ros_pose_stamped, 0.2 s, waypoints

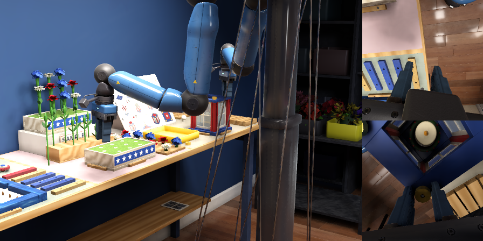R 425 -617 1035, 0 0 -100, 85 -53 0, 31. L 388 365 1009, 5 3 -100, -94 33 -4, 33. Base. Camera -768 1613 1425, 54 -82 -21, -83 -55 0
right_pose: {position: {x: 0.4253, y: -0.6169, z: 1.0352}, orientation: {x: -0.873, y: -0.487, z: -0.001, w: 0.001}}
right_gripper: {position: 0.0306}
left_pose: {position: {x: 0.3877, y: 0.3652, z: 1.0088}, orientation: {x: -0.578, y: 0.816, z: -0.004, w: 0.029}}
left_gripper: {position: 0.0333}
base: {forward: 0.0000, left: 0.0000, turn_left: 0.000}

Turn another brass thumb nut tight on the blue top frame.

right_pose: {position: {x: 0.4255, y: -0.6170, z: 1.0357}, orientation: {x: -0.727, y: -0.687, z: 0.000, w: 0.001}}
left_pose: {position: {x: 0.3877, y: 0.3653, z: 1.0088}, orientation: {x: -0.578, y: 0.816, z: -0.004, w: 0.029}}
